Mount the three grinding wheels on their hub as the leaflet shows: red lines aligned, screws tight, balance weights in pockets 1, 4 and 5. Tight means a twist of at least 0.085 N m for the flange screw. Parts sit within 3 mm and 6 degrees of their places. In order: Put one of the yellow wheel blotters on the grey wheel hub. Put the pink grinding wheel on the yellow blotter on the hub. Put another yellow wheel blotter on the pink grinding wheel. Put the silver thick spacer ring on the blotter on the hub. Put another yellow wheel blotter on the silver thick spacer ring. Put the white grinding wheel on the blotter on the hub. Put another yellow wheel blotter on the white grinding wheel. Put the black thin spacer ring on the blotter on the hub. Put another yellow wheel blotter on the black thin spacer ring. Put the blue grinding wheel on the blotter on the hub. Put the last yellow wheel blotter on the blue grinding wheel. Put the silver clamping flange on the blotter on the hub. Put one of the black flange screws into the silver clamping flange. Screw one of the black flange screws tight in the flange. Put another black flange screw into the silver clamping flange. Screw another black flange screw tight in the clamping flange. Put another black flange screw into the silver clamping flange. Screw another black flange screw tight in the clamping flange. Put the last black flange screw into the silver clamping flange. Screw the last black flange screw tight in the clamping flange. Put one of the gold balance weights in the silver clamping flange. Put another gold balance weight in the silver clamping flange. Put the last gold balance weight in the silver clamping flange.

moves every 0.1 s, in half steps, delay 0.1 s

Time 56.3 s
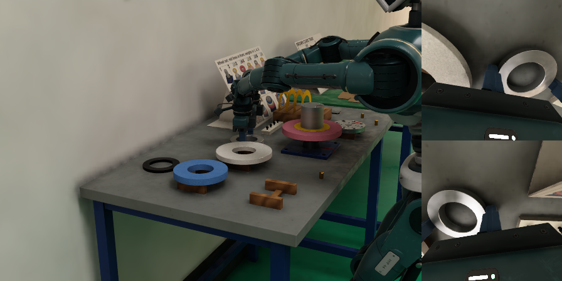C518 R533651724499600497525503597000e604571727 L524650692501600504525496597000e544571622

R499500494 L503500506
R496500485 L504498513
R494500481 L506498517
R493498477 L507498521
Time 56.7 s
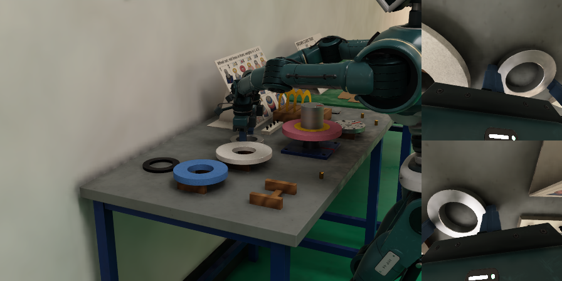C518 R533651724500600498525502597000e604571727 L524650693501600503525497597000e545571623

R493490477 L509490519
R495478475 L514476518
R502454472 L520452515
R510434469 L531432510
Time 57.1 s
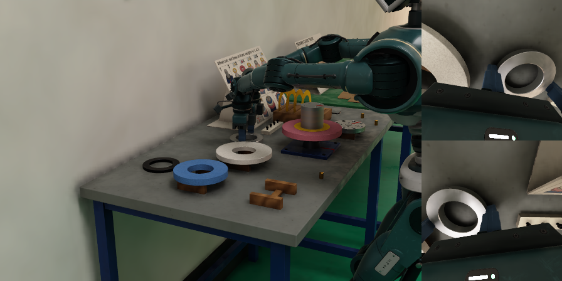C518 R533648724500600500526500597000e604570727 L524647693501600501524499597000e546571625

R519418464 L540418505
R527412461 L548412504
R532408460 L552408503
R532406460 L554406503
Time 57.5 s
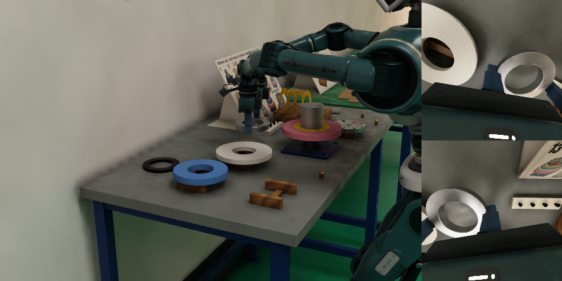C518 R539633722500600500526500597000e610560733 L529632691500600501524499597000e541559619

R534408458e538446517 L556408502
R536412458 L558412502
R542422457 L563422500
R549434454 L569434497
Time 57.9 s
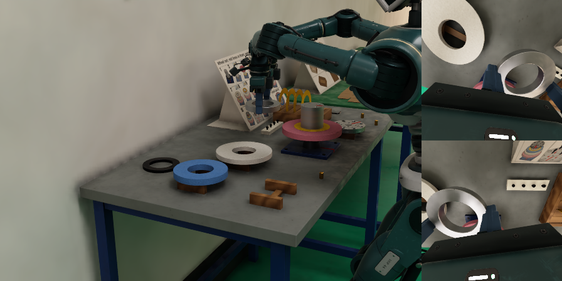C518 R548615719500600500526500597000e619550737 L539614688500600501524499597000e540546614

R559450449 L579448495e508452485
R565462448 L586460491
R574476445 L594474490
R578486444 L600484489
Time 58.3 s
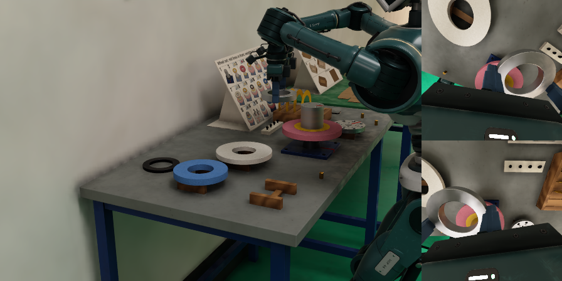C518 R562606714500600501526499597000e630544741 L552605683500600500525500597000e541536610

R584492443 L603492488
R582496442e557496514 L602494490
R570502447 L588500494
R551508454 L571504499
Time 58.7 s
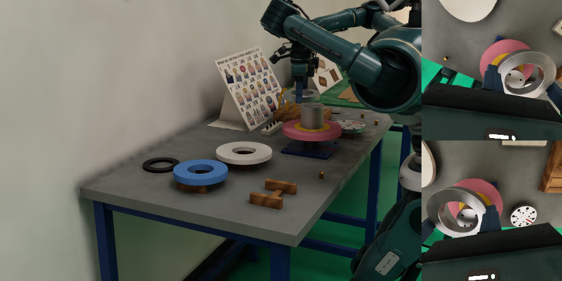C518 R580606707500600501526499597000e643544745 L571605676500600499525501597000e543531609

R527512463 L545508510
R508510471 L526506518
R497504475 L515502522
R495500477 L511496524510500497500
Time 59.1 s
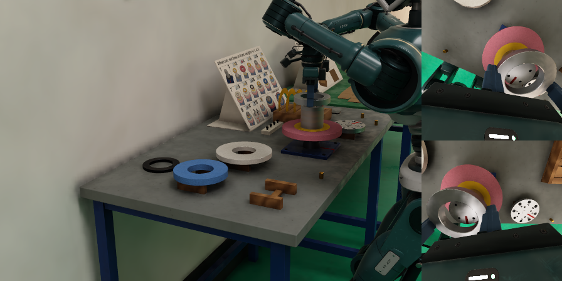C518 R586608705501600501525499597000e648545747 L577607673500600499525501597000e544530610

hold
hold
R493500477 L511496524
R495502477 L511498524
R495506479491498505500 L513502524
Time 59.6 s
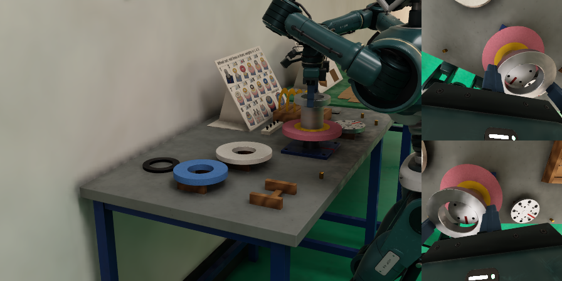C518 R586608705501600501525499597000e648545747 L577608673500600499524501597000e544530610

R495508479 L513504526
R495510479 L513506524508502499500
R495508477 L511504524
R493506477 L509502523
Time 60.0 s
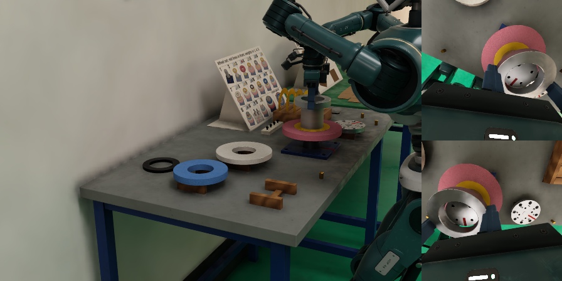C518 R587611705500600500525500597000e649546747 L578610674499600499524501597000e545530611

R493504477 L509500523
L509498523
hold
hold
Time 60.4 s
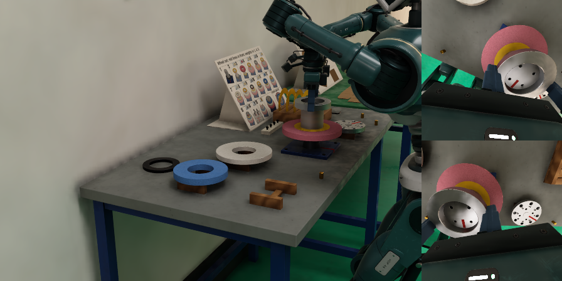C518 R587612705500600500525500597000e649547747 L578611674499600498524502597000e545531612

R493504477 L509500523
R493510477 L509508523
R493522477 L509520523
R493532477 L509528523
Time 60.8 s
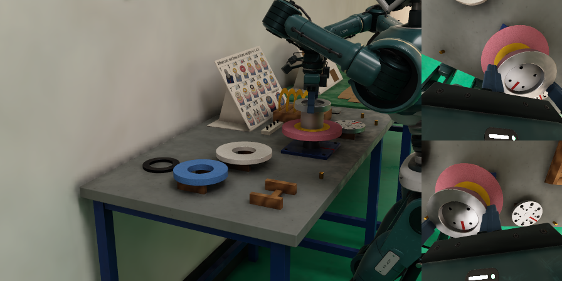C518 R587614705500600500525500597000e649547747 L578613674499600499524502597000e545532612

R493538479 L511534524
R493540477 L511536524
R493538477 L511536524
R493538477e490508501 L509534523
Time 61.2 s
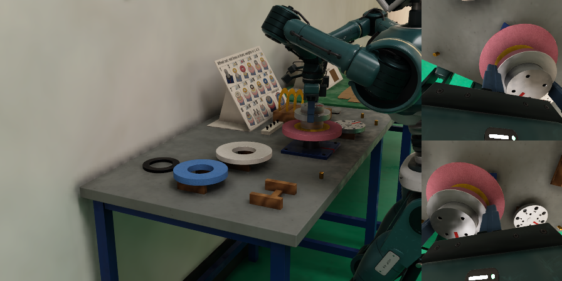C518 R587622705500600500525500597000e647551748 L578622674499600499524502597000e544535615

R493532479 L509528523
R493524477 L509520523
R493514477 L509510523
R495506477 L511504524
